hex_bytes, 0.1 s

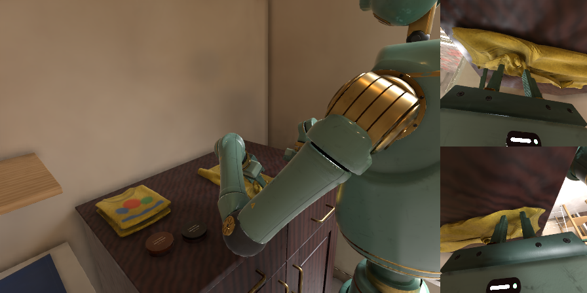R 235 465 822, -38 87 -33, 68 2 -73, 27. L 102 429 785, 44 80 42, -69 0 72, 39. Base. Camera 487, -2 35 94, 100 6 0

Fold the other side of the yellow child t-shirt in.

800800800800800800C0D7A78137C68058AF837A42800800800
